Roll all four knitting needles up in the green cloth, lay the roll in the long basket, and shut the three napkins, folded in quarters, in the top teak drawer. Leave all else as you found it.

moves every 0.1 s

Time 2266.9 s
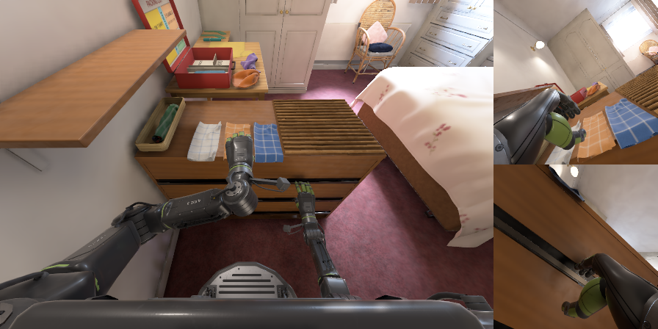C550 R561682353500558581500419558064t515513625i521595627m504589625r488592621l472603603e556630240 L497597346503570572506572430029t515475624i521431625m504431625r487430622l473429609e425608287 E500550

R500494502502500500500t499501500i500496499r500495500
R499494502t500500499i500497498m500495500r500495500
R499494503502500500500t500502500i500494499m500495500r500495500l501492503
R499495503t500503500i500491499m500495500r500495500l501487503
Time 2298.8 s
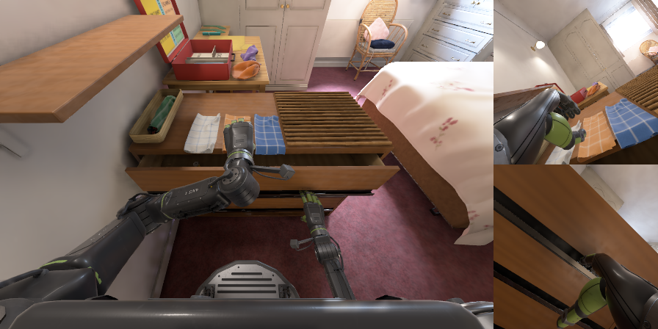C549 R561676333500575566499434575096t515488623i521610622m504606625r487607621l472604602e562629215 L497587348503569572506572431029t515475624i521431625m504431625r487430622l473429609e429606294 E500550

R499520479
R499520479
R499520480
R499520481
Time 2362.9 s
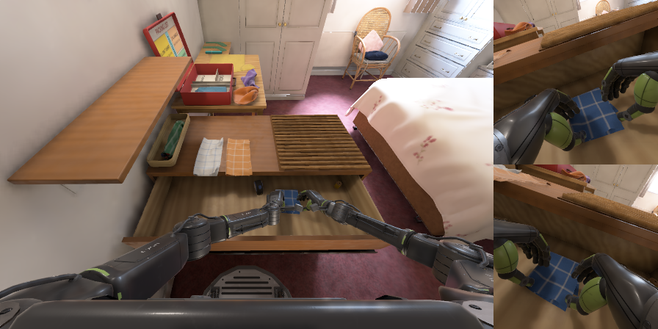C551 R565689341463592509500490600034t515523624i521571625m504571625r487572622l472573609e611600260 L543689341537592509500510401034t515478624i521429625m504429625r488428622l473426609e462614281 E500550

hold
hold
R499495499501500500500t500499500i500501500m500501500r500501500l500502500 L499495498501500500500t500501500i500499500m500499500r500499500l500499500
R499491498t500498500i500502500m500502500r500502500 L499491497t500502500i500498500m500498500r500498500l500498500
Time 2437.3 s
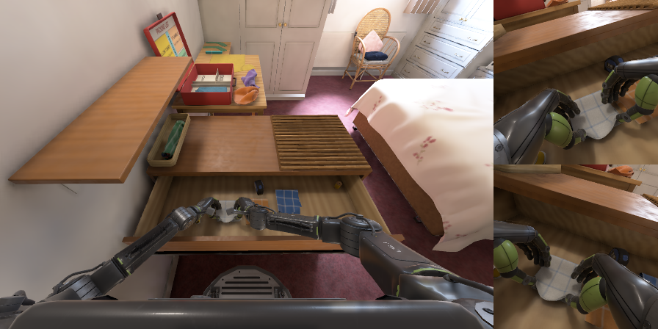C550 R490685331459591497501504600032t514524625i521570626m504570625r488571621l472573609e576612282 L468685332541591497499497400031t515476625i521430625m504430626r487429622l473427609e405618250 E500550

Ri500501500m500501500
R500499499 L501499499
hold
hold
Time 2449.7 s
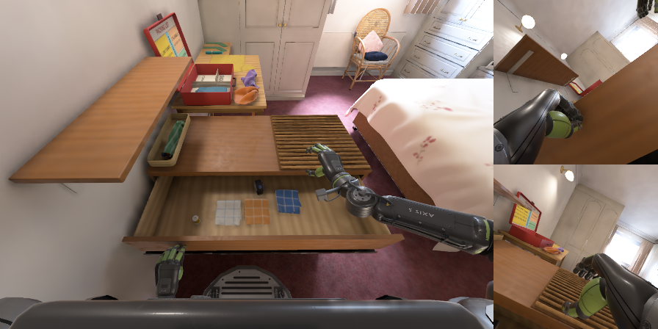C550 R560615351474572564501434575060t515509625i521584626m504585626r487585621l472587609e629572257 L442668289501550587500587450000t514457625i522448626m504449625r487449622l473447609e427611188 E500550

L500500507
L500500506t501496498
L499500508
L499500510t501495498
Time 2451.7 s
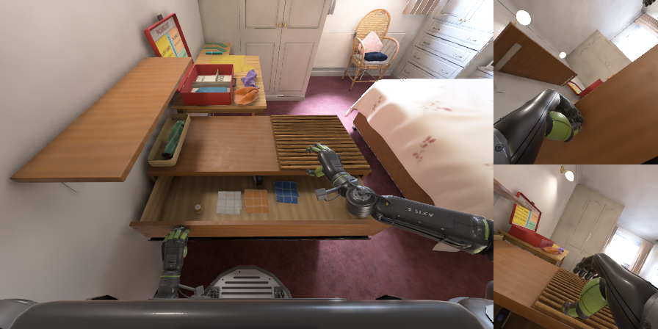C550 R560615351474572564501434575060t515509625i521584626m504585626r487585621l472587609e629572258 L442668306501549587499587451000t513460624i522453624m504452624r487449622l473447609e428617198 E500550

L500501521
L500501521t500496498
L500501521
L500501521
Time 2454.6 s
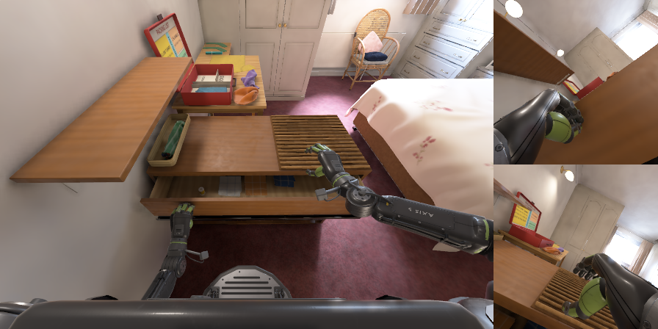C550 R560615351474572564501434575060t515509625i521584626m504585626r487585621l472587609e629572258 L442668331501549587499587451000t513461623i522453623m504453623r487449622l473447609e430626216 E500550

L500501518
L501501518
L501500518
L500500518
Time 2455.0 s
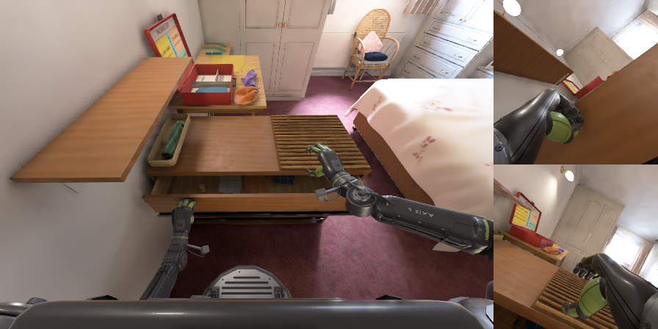C550 R560615351474572564501434575060t515509625i521584626m504585626r487585621l472587609e629572258 L442668336500549587499587451000t513461623i522453623m504453623r487449622l473447609e430627220 E500550

L500500519
L501501520
L501501520
L501500520
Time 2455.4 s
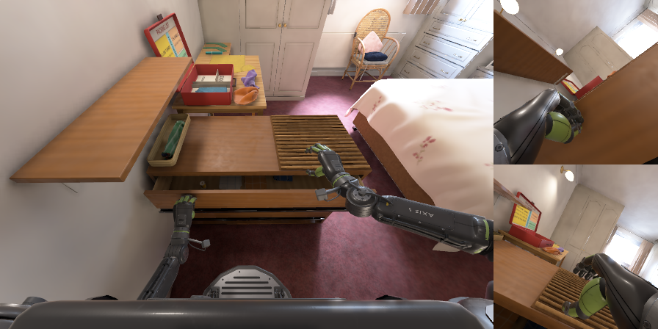C550 R560615351474572564501434575060t515509625i521584626m504585626r487585621l472587609e629572258 L442668341500549587499587451000t513461623i522453623m504453623r487449622l473447609e431628225 E500550

L501500520
L501500520
L501500520
L501500520
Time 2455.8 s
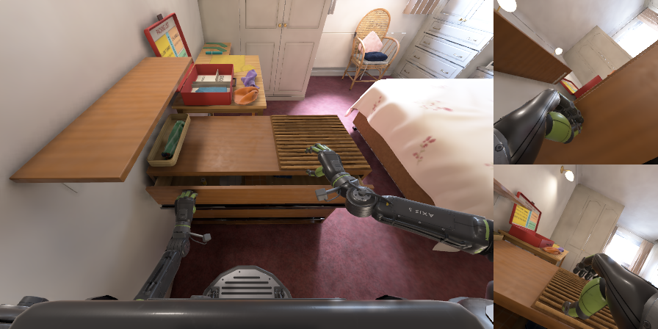C550 R560615351474572564501434575060t515509625i521584626m504585626r487585621l472587609e629572258 L443668346500549587499587451000t513461623i522453623m504453623r487449622l473447609e431629229 E500550

L501500519
L501500519
L501500519
L501500519
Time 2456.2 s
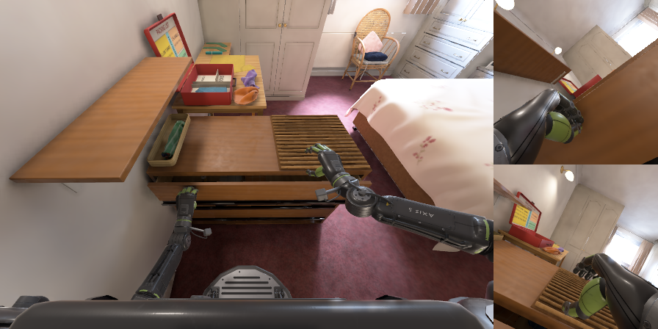C550 R560615351474572564501434575060t515509625i521584626m504585626r487585621l472587609e629572258 L443668351500549587499587451000t513461623i522453623m504453623r487449622l473447609e432629234 E500550

L501500519
L501500519
L501500518
L501500517
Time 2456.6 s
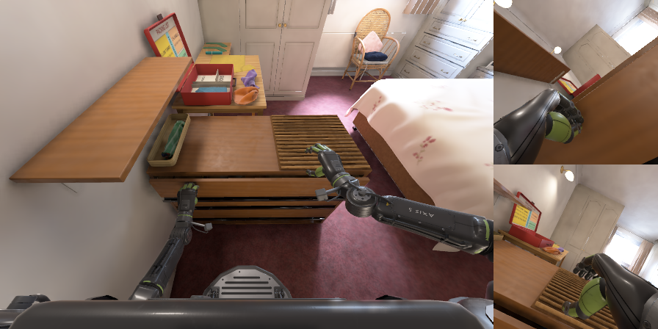C550 R560615351474572564501434575060t515509625i521584626m504585626r487585621l472587609e629572258 L443668356500549587499587451000t513461623i522453623m504453623r487449622l473447609e432629239 E500550

L501500516i501495503
L501500515
L501500515i501494502
L501500515
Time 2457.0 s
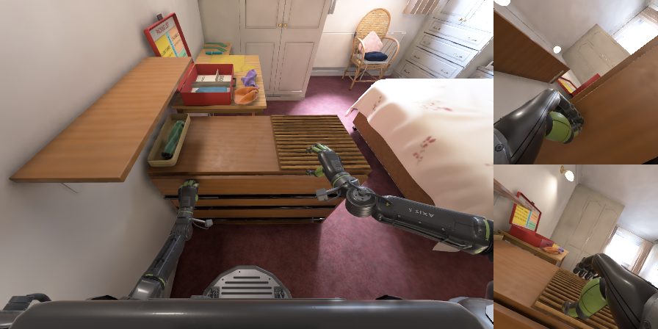C550 R560615351474572564501434575060t515509625i521584626m504585626r487585621l472587609e629572258 L443668360501550587499587450000t513462624i522454624m504453623r487449622l473447609e432629243 E500550

L501500514
L501500514
L501500513
L501500513
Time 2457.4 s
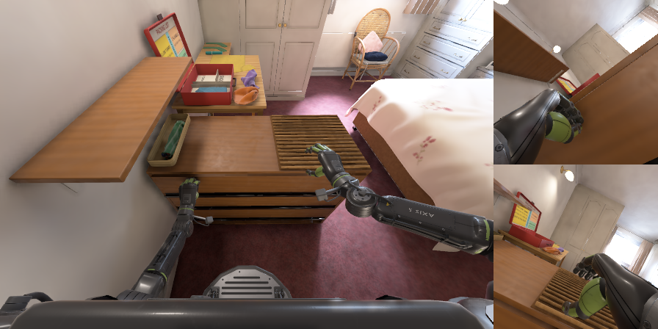C550 R560615351474572564501434575060t515509625i521584626m504585626r487585621l472587609e629572258 L443668363501549587499587451000t513462624i522454623m504453623r487449622l473447609e433629246 E500550

L501500512
L501500511
L501500510
L501500510
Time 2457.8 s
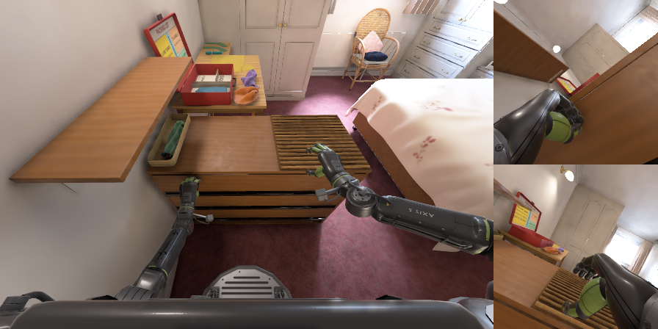C550 R560615351474572564501434575060t515509625i521584626m504585626r487585621l472587609e629572258 L443668365501549587500587451000t513462624i522454623m504453623r487449622l473447609e433629248 E500550

L501500510
L501500509
L501500508
hold
hold
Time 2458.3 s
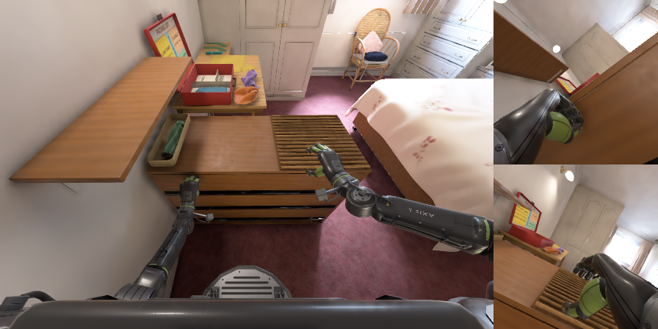C550 R560615351474572564501434575060t515509625i521584626m504585626r487585621l472587609e629572258 L443668366501549587499587451000t513462624i522453623m504453623r487449622l473447609e433629249 E500550

L501500509
L501500510t500496498
L501500511
L501500510
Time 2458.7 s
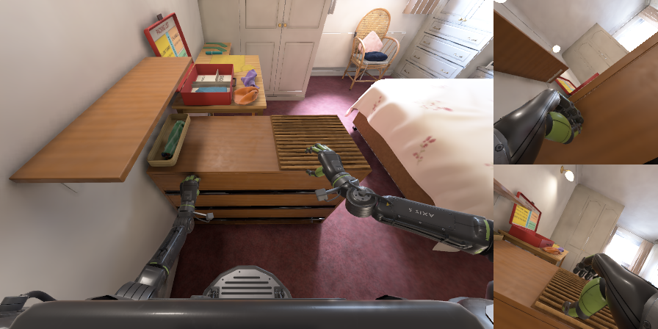C550 R560615351474572564501434575060t515509625i521584626m504585626r487585621l472587609e629572258 L443668367501549587499587451000t513462623i522454623m504453623r487449622l473447609e433628250 E500550

L501500509m499496502
hold
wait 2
L500500509m500495502
L500500511
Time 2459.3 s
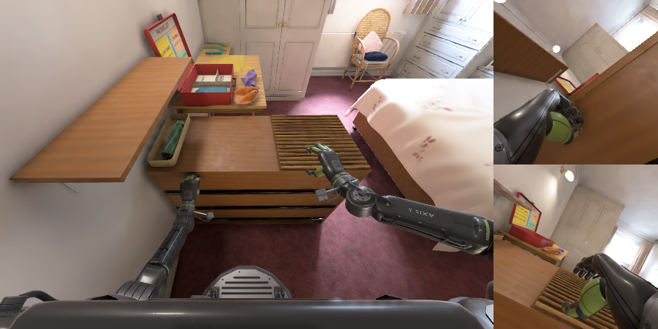C550 R560615351474572564501433575060t515509625i521584626m504585626r487585621l472587609e629572258 L443668367500549587499587451000t513462623i522454623m504454622r487450621l473447609e433628250 E500550

L500500512
L500501513
Lt501496499
hold
hold
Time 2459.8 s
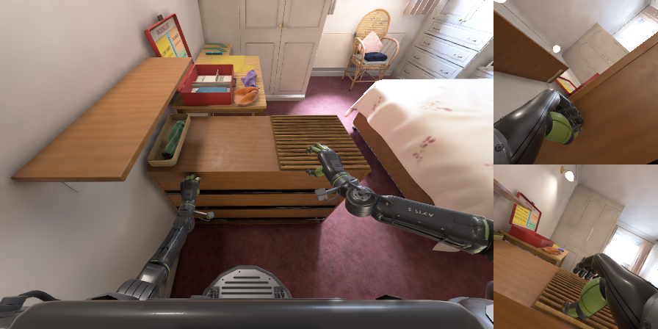C550 R560615351474572564501433575060t515509625i521584626m504585626r487585621l472587609e629572258 L443668368500549587500587451000t513463623i521455622m504455622r488450621l473447609e433628252 E500550

R499501501500500499500t500499500i500501500m500501500r500501500l501502500 L500501507
R499501500t500497500i500503500m500502500r500502500l501501500 L500500501i502493503
R499501498500501500500l500502500 L500500495t500499499i502492503m499493503r500498500l500499500
R500500497500501500500t500497500i500503500m500503500r500503500 L501499489t500504500i502489503m499491503r500496500l500496500
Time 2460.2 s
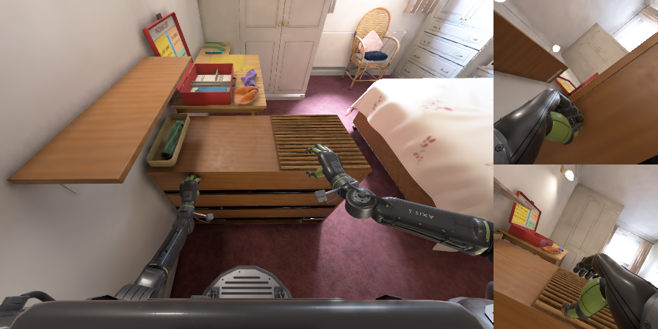C551 R557618349474572564501434575065t515507625i521587626m504586626r487587621l472589609e627574256 L440670363500550587500587450000t513461622i523449625m504448625r487448621l473447609e431631245 E500550

R500500496l500502499 L500498485t500508501i501488502m500492502r500494500l500495500
R499500495500500499500t500498500i500502500m500503500r500503500l500502499 L499499483t500510501i500490501m500492501r500492500l501494500
R499500495 L499499484t501506501i499494500m500495500l500494500
R499500495t500497500i500502500m500502500r500502500l499505498 L499499486t501505501i499494500m500494500r500493500l500493500
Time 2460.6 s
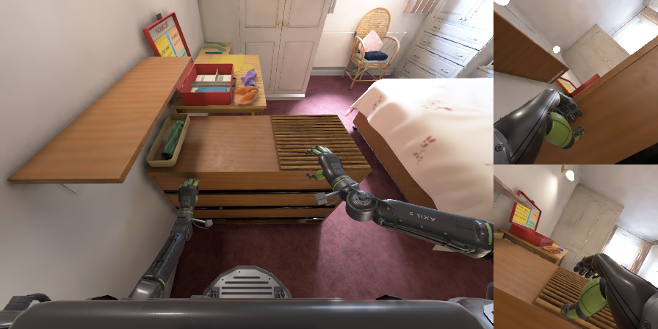C550 R560616348476572565501433575069t515505625i521589626m504589626r487590621l473588610e629572256 L443668358501550587499587450017t513471624i523437626m503439626r487440621l473439609e432629241 E500550

R499500495500501499500 L500498488i499497499l499494500
R499501496t500497500i500503500m500502500r500502500l499506498 L500498488499500500500t501504500i499495500m500494500r500493500l499492500
R499501495 L500498488
R499501495t500498500i500503500m501503500r500503500l500505498 L500498487499500500500t501504500i499495500m500494500r500494500l500494500e496498487
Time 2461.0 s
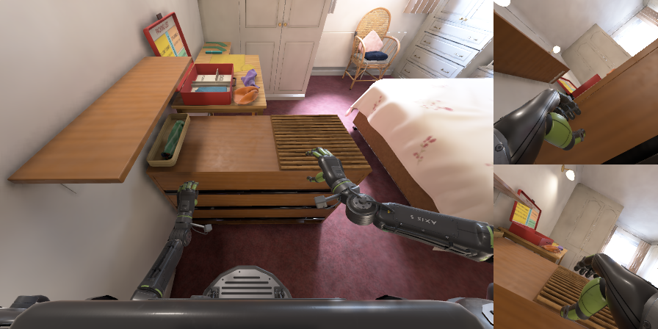C550 R560617346477573565501434575075t515502625i521592626m504592626r487592621l472593608e630572255 L443667353501551586499586449028t515475624i522432626m503433626r487432621l472430609e432629235 E500550

R499501495500501499500 L500497488499500500500t500504500r500496500l500496500
R499501495t500497500i500502500m500503500r500503500l500502499 L501497488t500505500i500495499m500495499r500495500l500495500
R499501495t500498500 L500498488498500499500t500505500i500495500m500495500r500495500l500495500
R499501495t500498500i500502500m500502500r500502500l499503499 L501497488t500504500i500495500m500495500r500495500l500495500
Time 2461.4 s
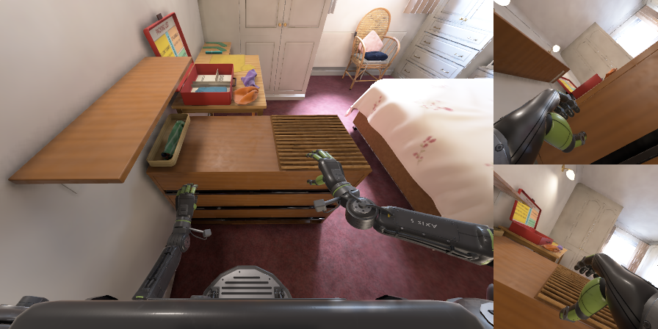C550 R560618344478573565501433575081t515499625i521594626m504595626r487595621l473593608e630572254 L443666348501553585500585447040t515481624i521425626m503426625r487426621l473424609e431629229 E500550

R499501494500501499500 L501496489499500500500t500505500i500496500m501495500r500495500l500495500
R499500494t500498500i500502500m500502500r500502500l500504498 L501496489498500500500t500505500i500496500m500495500r500495500l500495500
R499500495 L500496490498500500500t501506500i500495500m500494500r500494500l500495500
R499501495500500499500t500497500i500502500m500503500r500503500l500503499 L500497490498500500500i500495500m500495500r500495500l500495500
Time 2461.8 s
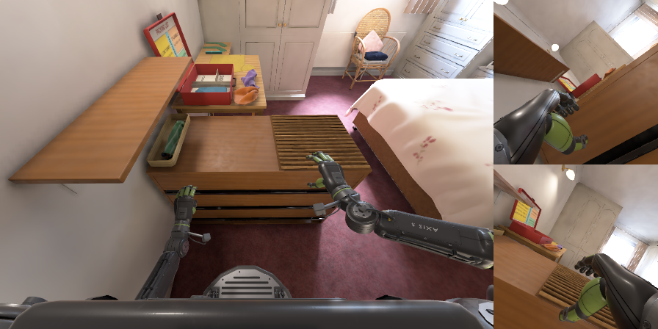C550 R560619342479573565501433575085t515497625i521597626m504597626r487597621l473595607e630572254 L444665343501555584499584445050t515486624i521421626m504420625r487420621l473418610e431628223 E500550

R500501495500501499500 L501497490t500506500i500494500m500494500r500495500l500495500
R500501495t500498500i500502500m500503500r500502500l499504498 L501497490498500500500r500496500l500496500
R499501495 L501496490t500506500i500494500m500494500r500494500l500497500
R499501496500500499500t500498500i500502500m500502500r500502500l500502499 L501496491498500500500t500505500l500496499
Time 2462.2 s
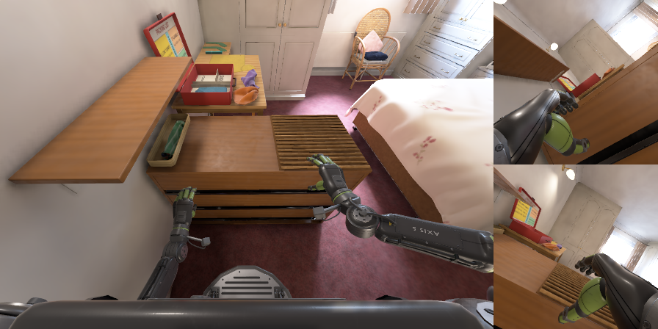C550 R560619339481573566501433575091t515494625i521600626m504600626r487600621l472600605e630572253 L444663338501557582499582443065t515493624i521413626m504413625r487412621l472411609e432627218 E500550

R499501496 L500497492t500506500i500494500m500494500r500494500l500495498
R499501496500501499500t500498500i500502500m500502500r500503500l500502499 L500496492499500500500t500505500l500495498
R499501496 L500497492498500500500t500506500i499494500m500494500r500494500l500494498
R499501496t501498499i500502499m500503499r501503500 L501497493t500505500m500495500r500495500
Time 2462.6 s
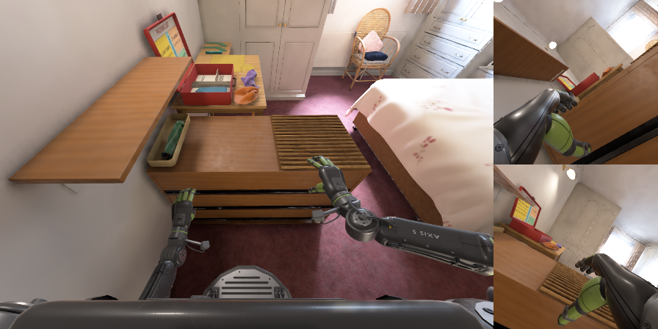C550 R560620338482573566501433575096t515491624i522602625m504602626r487603622l472602604e630572253 L445662335501559580499580441079t515500624i521406626m504406625r487406622l473405607e433626214 E500550

R499501497m500502500 L501497494499500500500t500506500i500494500m500494500r500493500l499494497
R499500497500500499500t500498500i500503499m500503500r500502500l500502499 L500498494498500500500t500505500i500495500m500495500
R499500498 L500497495t500506500i500495500m500494500r500494500l500495498
R499500498t500498500i500502500m500502500r500502500l500502499 L500498495t500505500i500495500m500495500r500495500
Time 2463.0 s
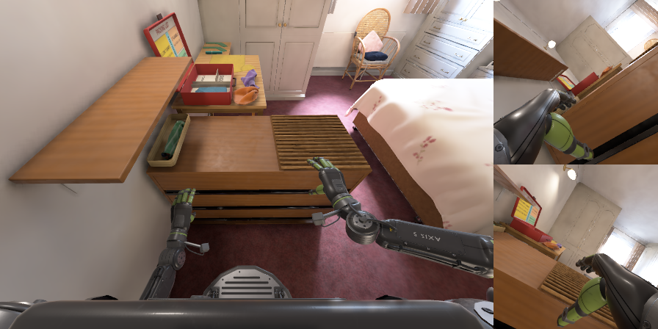C550 R560620336483573566501433574096t515490624i522605624m504605626r487605621l472604603e630572252 L445661332501561579499579439094t515508624i521398626m504399626r487398622l472399604e434625211 E500550

R499500498500501500500 L500499496499500500500t500505499i500495499m500494500r500494500l500496498
Rt500499500 L500499497
R499500500 Ll500498499
hold
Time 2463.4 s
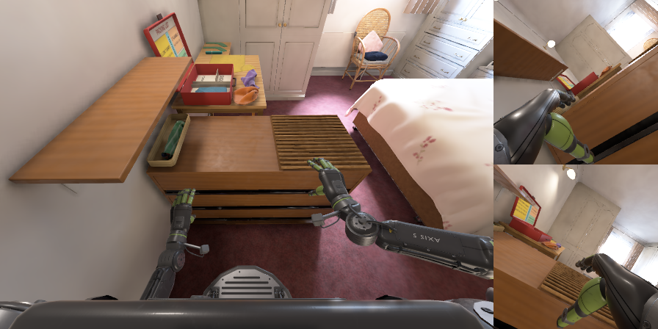C550 R560621336483573566501433574096t515488623i522604625m504606626r488607621l472604602e630573252 L445661331501561579499579439096t514512623i521395624m504394626r487393622l472396602e434624209 E500550

Rt500499500
hold
hold
hold
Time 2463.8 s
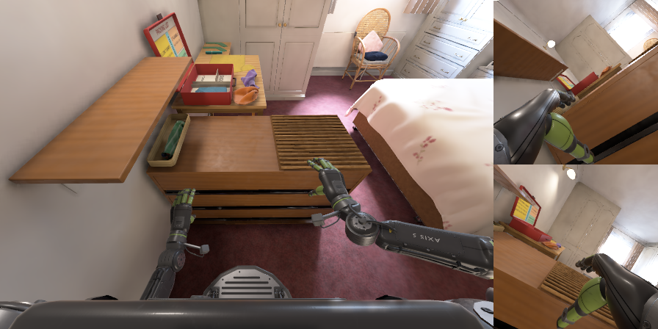C550 R560621336483573566501433574096t515488623i522604625m504606626r488607621l472604602e630573252 L445661331501561579499579439096t514512623i521395624m504394626r487393622l472396602e434624209 E500550

hold
hold
hold
hold
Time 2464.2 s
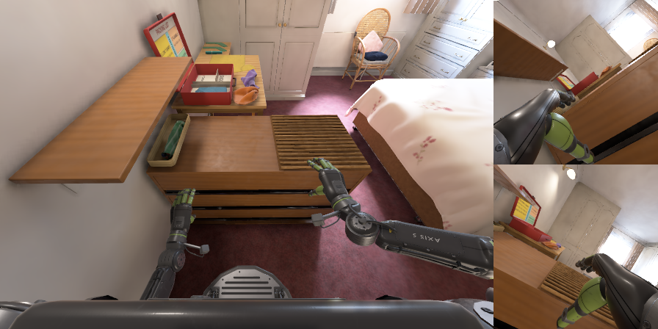C550 R560621336483573566501433574096t515488623i522604625m504606626r488607621l472604602e630573252 L445661331501561579499579439096t514512623i521395624m504394626r487393622l472396602e434624209 E500550

done
